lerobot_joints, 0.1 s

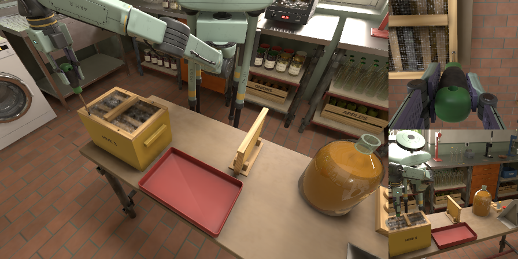R joints 22 124 87 54 62 112 34, 560 -465 366, 0 1 -100, 90 -44 -1, 31. Torso joints 600. Base. Camera 1078 -5 686, -70 -9 -71, -12 99 -1
{"j1.pos": 22.4, "j2.pos": 124.3, "j3.pos": 86.9, "j4.pos": 53.8, "j5.pos": 62.4, "j6.pos": 112.2, "j7.pos": 33.9, "grip.pos": 26, "t1.pos": 600.3, "forward.pos": 0.0, "left.pos": 0.0, "turn_left.pos": 0.0}

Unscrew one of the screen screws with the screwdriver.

{"j1.pos": 22.0, "j2.pos": 124.2, "j3.pos": 86.8, "j4.pos": 54.5, "j5.pos": 62.0, "j6.pos": 111.8, "j7.pos": 4.7, "grip.pos": 12, "t1.pos": 600.1, "forward.pos": 0.0, "left.pos": 0.1, "turn_left.pos": 0.0}
